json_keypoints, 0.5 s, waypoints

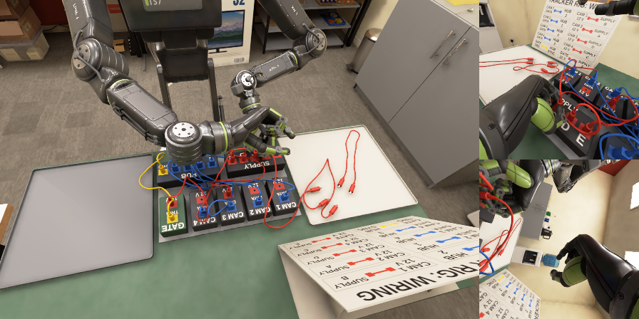R 569 208 242, 44 84 -31, -83 51 22, 13, tips 15 27 124, 15 67 125, 6 43 74, -10 41 66, -22 39 59. L 476 179 67, 59 -38 -71, -57 -82 -3, 2, tips 17 -34 106, 19 -57 108, 7 -45 63, -10 -43 56, -22 -42 51. Base. Camera 848 23 625, -54 16 -82, 21 98 5
{"right": {"points": [516.6, 106.7, 279.7, 582.6, 199.7, 238.7, 555.1, 216.6, 246.1], "thumb": [14.6, 26.9, 124.1], "index": [15.0, 67.0, 125.3], "middle": [6.0, 43.2, 74.4], "ring": [-9.8, 40.5, 65.6], "little": [-21.6, 38.7, 59.3]}, "left": {"points": [405.6, 224.2, 152.6, 469.9, 169.6, 66.6, 482.6, 187.9, 67.3], "thumb": [17.4, -33.9, 106.5], "index": [18.7, -57.2, 108.2], "middle": [6.6, -45.4, 62.9], "ring": [-9.9, -43.0, 56.2], "little": [-22.0, -42.2, 51.0]}, "base": [0.0, 0.0, 0.000]}

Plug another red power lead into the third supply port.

{"right": {"points": [516.4, 106.6, 279.6, 582.5, 199.5, 238.7, 555.1, 216.4, 246.1], "thumb": [14.8, 27.1, 124.1], "index": [14.7, 66.7, 125.2], "middle": [6.0, 43.2, 74.6], "ring": [-9.9, 40.5, 65.5], "little": [-21.4, 38.7, 59.3]}, "left": {"points": [405.4, 223.8, 148.5, 469.9, 170.5, 61.9, 481.3, 186.9, 62.6], "thumb": [19.6, -50.1, 97.0], "index": [22.0, -40.8, 97.1], "ring": [-10.0, -43.2, 56.1], "little": [-21.7, -42.3, 51.0]}, "base": [0.1, -0.1, 0.000]}
